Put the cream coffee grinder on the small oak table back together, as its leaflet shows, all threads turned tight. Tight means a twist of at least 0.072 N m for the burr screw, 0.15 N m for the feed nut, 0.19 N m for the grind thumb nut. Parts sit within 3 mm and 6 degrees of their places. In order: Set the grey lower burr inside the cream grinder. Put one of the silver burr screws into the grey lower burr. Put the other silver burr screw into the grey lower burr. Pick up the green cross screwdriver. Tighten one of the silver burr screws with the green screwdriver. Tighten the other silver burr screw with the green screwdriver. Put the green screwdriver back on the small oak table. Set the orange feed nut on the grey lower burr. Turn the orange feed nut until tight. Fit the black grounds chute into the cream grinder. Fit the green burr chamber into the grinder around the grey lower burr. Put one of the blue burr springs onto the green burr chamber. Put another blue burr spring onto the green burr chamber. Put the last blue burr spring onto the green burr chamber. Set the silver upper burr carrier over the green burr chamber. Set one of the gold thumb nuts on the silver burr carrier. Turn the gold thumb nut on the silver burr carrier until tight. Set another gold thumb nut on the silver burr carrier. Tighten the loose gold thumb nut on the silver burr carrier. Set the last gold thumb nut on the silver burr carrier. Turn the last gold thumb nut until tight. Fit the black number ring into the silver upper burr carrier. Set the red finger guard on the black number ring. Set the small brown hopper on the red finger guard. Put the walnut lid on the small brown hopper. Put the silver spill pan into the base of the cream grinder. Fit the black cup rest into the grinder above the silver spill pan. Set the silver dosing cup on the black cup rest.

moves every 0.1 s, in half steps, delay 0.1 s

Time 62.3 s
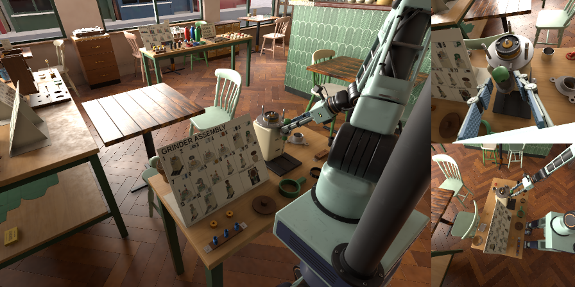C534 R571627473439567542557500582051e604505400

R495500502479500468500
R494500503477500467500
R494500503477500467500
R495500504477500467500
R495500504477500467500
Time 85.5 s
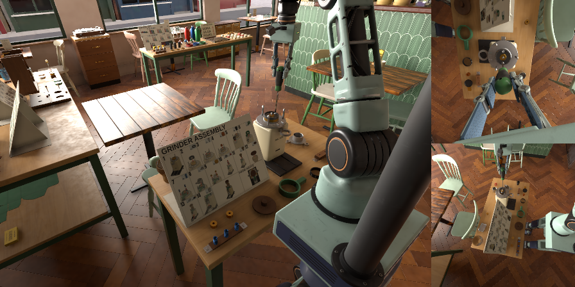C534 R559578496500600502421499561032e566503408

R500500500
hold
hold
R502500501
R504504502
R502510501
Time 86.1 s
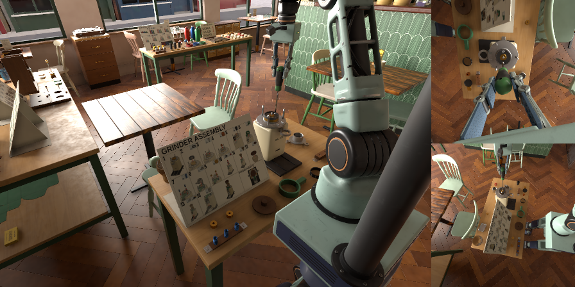C534 R559578496500600502420499560032e566503408

R500512500500504500500
R500508500500520500500
R500504500500542500500
R501504498498570499500
R501506498498594499500
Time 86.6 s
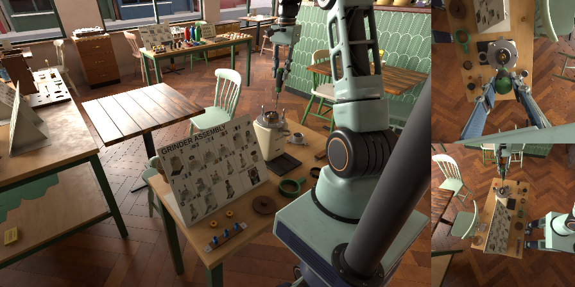C534 R560580496500600502431499572032e566503408

R501506498498604499500
R499506497498606499500
R499506497498606499500
R499506497500608500500
R498506499500606500500
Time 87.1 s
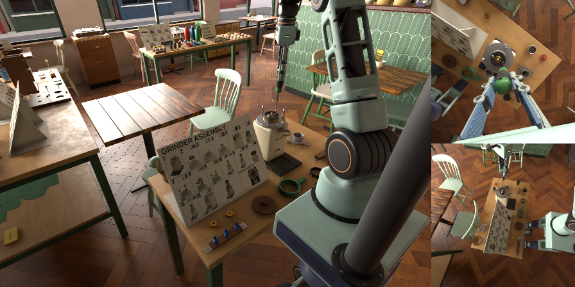C534 R560580496500600501519499598032e562504408

R498506499498606499500
R497506501498606499500
R498506499500606500500
R498506499500606500500
R498506499500606500500
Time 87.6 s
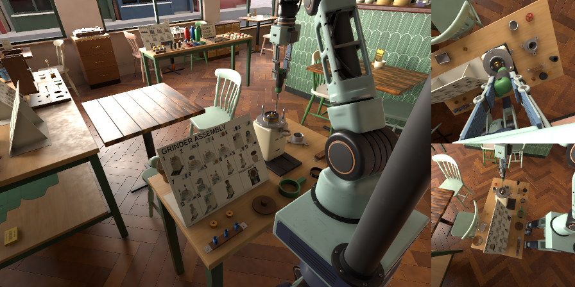C534 R559580495500600500593500536032e557504408

R497504501500606500500e474506502
R497504501500608500500
R497504501500608500500
R499504502500606500500
R499504502500606500500
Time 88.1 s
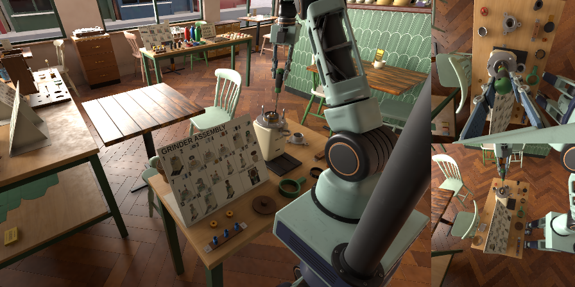C534 R559580495499600500580501440032e552506408

R499504502500606500500
R499504502500606500500
R499504502500606500500
R499504502500608500500
R499504502500602500500e471514503
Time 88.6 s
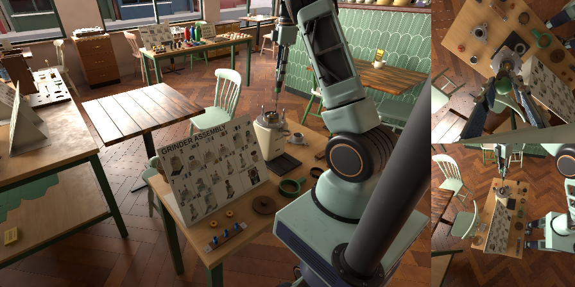C534 R559580496498600501492501400032e547508409

R499504502498580499500
R499502502499556497500
R499496502501530498500
R500488500500508500500
R500486500500482500500
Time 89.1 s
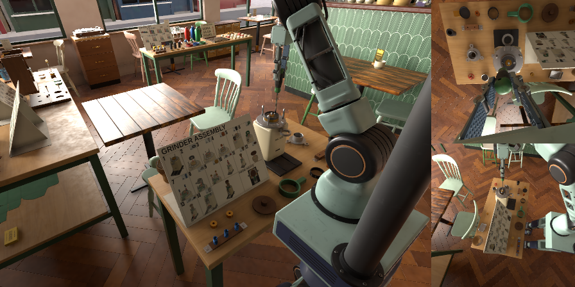C534 R559580496499600502433500425032e542510409

R500494500500458500500
R501498498500428500500
R501500498500406500500
R501498498502398501500
R498498499500396500500
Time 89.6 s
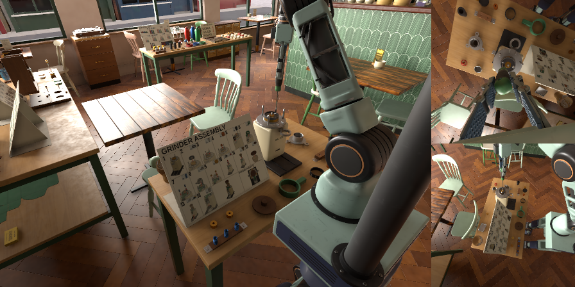C534 R559578496499600501478501402032e546508409

R501500498500396500500
R500500500500394500500
R501500498500394500500
R501498498500396500500
R502500501500394500500
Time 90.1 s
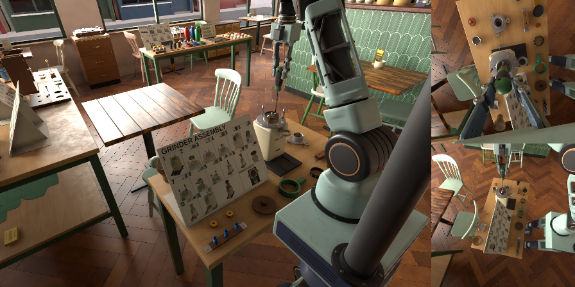C534 R559578496499600500571501429032e552506408

R502500501500394500500e512498502
R500500500500394500500
R500500500500394500500
R503500499500396500500
R502498501500396500500
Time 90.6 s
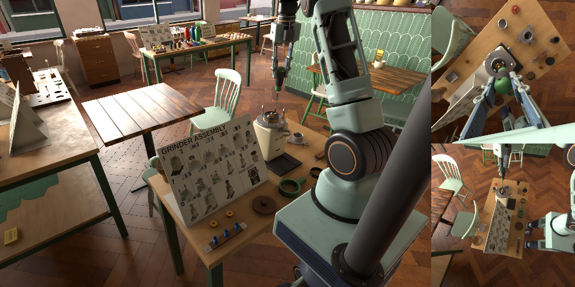C534 R559578496500600500597500522032e556505408

R500498500500396500500
R500500500500394500500
R500500500501396498500
R500500500501396498500
R500500500500394500500
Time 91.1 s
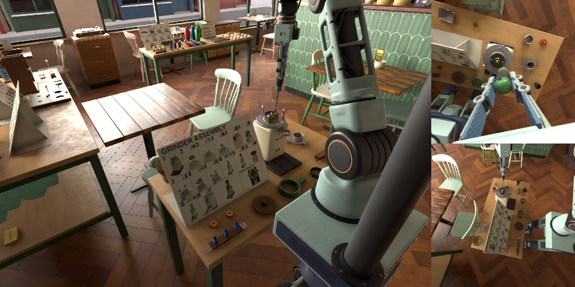C534 R560578496501600500534499594032e561504408

R500500500500394500500
R500498500500396500500
R500498500500400500500
R499500502500418500500
R500500500500444500500
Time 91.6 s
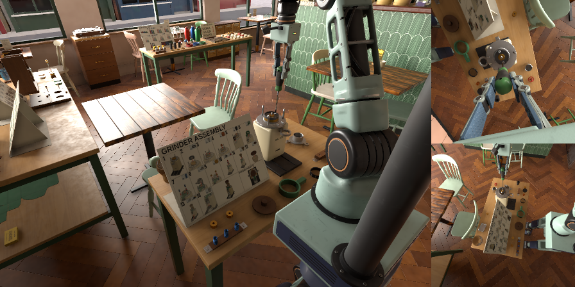C534 R559578496501600502439499579032e566503407

R500500500500472500500
hold
hold
R499500502
R497504501
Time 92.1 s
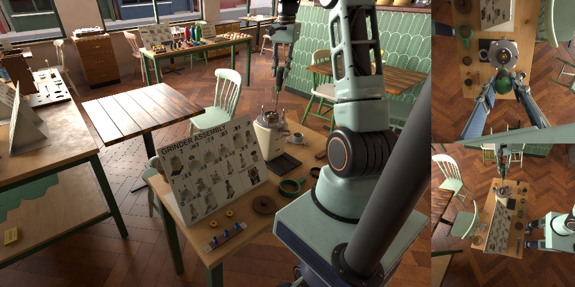C534 R559578496501600502421499561032e567503407

R497508501
R499512502500502500500
R502510501500520500500e489500499
R500506500502542501500
R500504500500570500500
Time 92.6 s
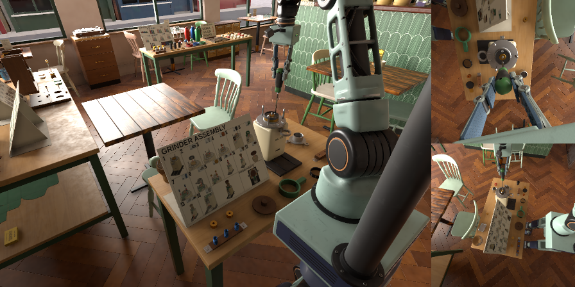C534 R559580496500600502428499569032e566503408

R500504500500594500500
R500504500500606500500
R500504500500606500500
R500504500500606500500
R500504500500606500500
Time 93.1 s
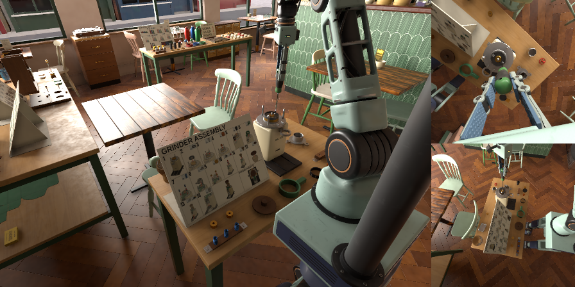C534 R560580496501600501509499600032e562504408

R500504500500606500500
R500504500500606500500
R500504500500608500500
R498504499500606500500
R498504499500606500500
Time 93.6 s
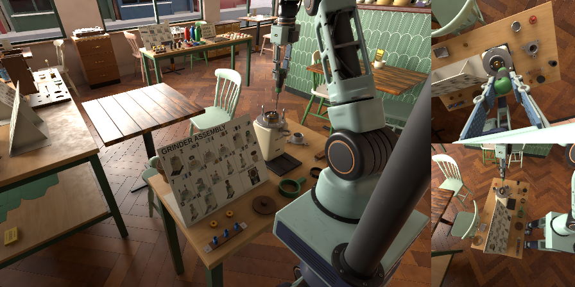C534 R560580496500600499589500545032e558505409

R498504499500606500500e475506500
R498504499500606500500
R497504501498606499500
R497504501500606500500
R498504499500606500500
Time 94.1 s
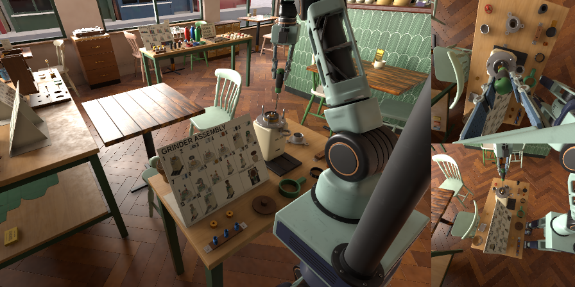C534 R559580496498600499586501449032e553506409

R498504499500608500500
R497504501500606500500
R497504501500606500500
R497504501500608500500
R497504501499606502500
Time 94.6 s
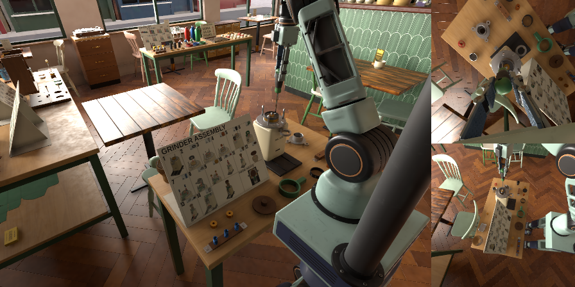C534 R559580496498600501502501400032e548507408

R499504502499602502500e471514503
R497504501500582500500
R497502501498558499500
R497496501500530500500
R500488500500506500500
